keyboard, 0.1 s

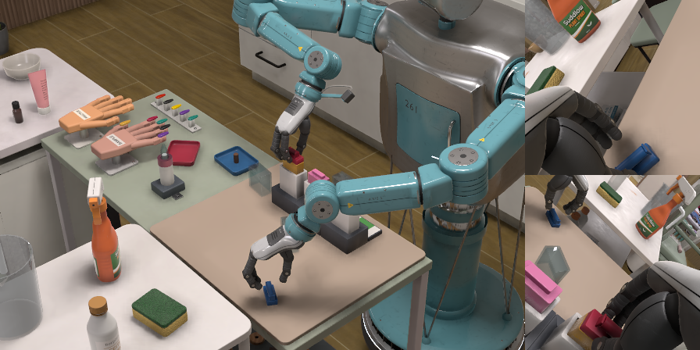R 35 1123 1685, 0 100 0, -78 0 -63, 17, tips 14 29 124, 20 61 125, 4 61 124. L -22 1217 1364, 0 100 0, 99 0 17, 37, tips 15 -21 125, 21 -73 126, 4 -73 125. Base. Camera 1279, -2 57 82, 100 3 0

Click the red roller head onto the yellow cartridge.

R> r3 x15 L> x1
